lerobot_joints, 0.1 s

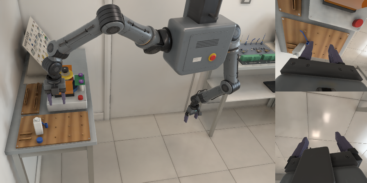R joints -22 10 -9 67 -8 -43 12, 170 -270 378, 0 0 -100, 11 -99 0, 94. L joints 33 136 -89 98 -40 31 -120, 23 739 931, 0 -1 -100, -14 -99 0, 52. Torso joints 348. Base. Camera -1006 815 1777, 71 -35 -61, -39 -92 8
{"right_j1.pos": -21.9, "right_j2.pos": 10.4, "right_j3.pos": -9.4, "right_j4.pos": 67.1, "right_j5.pos": -8.2, "right_j6.pos": -43.4, "right_j7.pos": 11.7, "right_grip.pos": 100, "left_j1.pos": 32.7, "left_j2.pos": 135.6, "left_j3.pos": -88.7, "left_j4.pos": 98.0, "left_j5.pos": -40.2, "left_j6.pos": 31.4, "left_j7.pos": -120.3, "left_grip.pos": 55, "t1.pos": 347.6, "forward.pos": 0.0, "left.pos": 0.0, "turn_left.pos": 0.0}

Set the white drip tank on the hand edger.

{"right_j1.pos": -21.8, "right_j2.pos": 10.4, "right_j3.pos": -9.5, "right_j4.pos": 67.1, "right_j5.pos": -8.1, "right_j6.pos": -43.4, "right_j7.pos": 11.7, "right_grip.pos": 100, "left_j1.pos": 31.0, "left_j2.pos": 130.2, "left_j3.pos": -92.9, "left_j4.pos": 84.2, "left_j5.pos": -38.0, "left_j6.pos": 38.2, "left_j7.pos": -125.0, "left_grip.pos": 55, "t1.pos": 347.6, "forward.pos": -0.2, "left.pos": 0.0, "turn_left.pos": 0.0}
